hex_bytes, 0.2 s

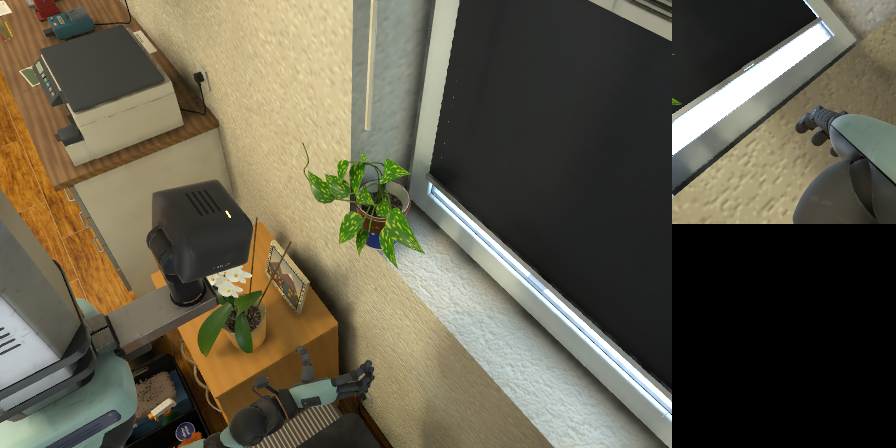R -12 1074 527, 36 12 92, 92 -20 -34, 96, tips 15 -37 107, 29 132 104, 5 133 106, -19 133 102, -44 123 85. Base. Camera 1405, -1 77 64, 100 1 0

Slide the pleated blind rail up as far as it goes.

914A1082677D835814000800800800800800800800800800800800800800800800800800800
